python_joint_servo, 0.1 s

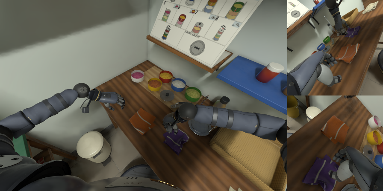R joints 61 41 -95 114 53 -66 29, 383 -112 71, -25 -31 -92, 58 71 -40, 38, tips 15 20 124, 21 73 125, 4 74 125, -13 75 121, -28 77 110. L joints 25 59 -44 102 98 -51 -58, 459 219 112, 6 -17 -98, -29 94 -18, 40, tips 15 -20 125, 21 -75 125, 4 -75 125, -13 -75 122, -28 -77 109. Torso joints 793. Base. Head 8 52. Camera 126 12 697, 61 9 -79, 14 -99 0
right.servo_j([1.067, 0.717, -1.655, 1.992, 0.926, -1.151, 0.500])
right.gripper.move(0.038)
right.move_thumb(0.015, 0.020, 0.124)
right.move_index(0.021, 0.073, 0.125)
right.move_middle(0.004, 0.074, 0.125)
right.move_ring(-0.013, 0.075, 0.121)
right.move_little(-0.028, 0.077, 0.110)
left.servo_j([0.444, 1.028, -0.761, 1.772, 1.714, -0.883, -1.007])
left.gripper.move(0.040)
left.move_thumb(0.015, -0.020, 0.125)
left.move_index(0.021, -0.075, 0.125)
left.move_middle(0.004, -0.075, 0.125)
left.move_ring(-0.013, -0.075, 0.122)
left.move_little(-0.028, -0.077, 0.109)
torso.move(0.793)
base.move(0.000, 0.000, 0.000)
head.move(0.140, 0.908)

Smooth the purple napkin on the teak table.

right.servo_j([1.028, 0.812, -1.649, 2.076, 0.844, -1.066, 0.515])
right.gripper.move(0.035)
right.move_thumb(0.015, 0.024, 0.124)
right.move_index(0.021, 0.070, 0.125)
right.move_middle(0.004, 0.072, 0.125)
right.move_ring(-0.013, 0.073, 0.121)
right.move_little(-0.028, 0.074, 0.110)
left.servo_j([0.444, 1.028, -0.762, 1.773, 1.713, -0.882, -1.005])
head.move(0.142, 0.908)
